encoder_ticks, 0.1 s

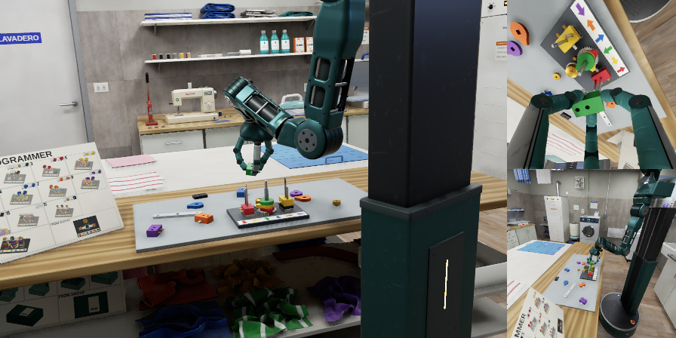R joints -12 5 115 -45 -109 -93, 439 -8 170, 24 -1 -97, -1 100 -1, 31, tips 0 -23 152, 20 12 151, -22 13 152. Torso joints 835. Base. Camera -599 735 473, 79 -57 -23, -59 -80 -5
1913,2107,3355,1533,809,986,31,0,-23,152,20,12,151,-22,13,152,835,0,0,2048

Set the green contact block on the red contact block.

1905,2139,3318,1560,843,810,16,0,-17,149,11,8,148,-11,5,147,835,0,0,2048
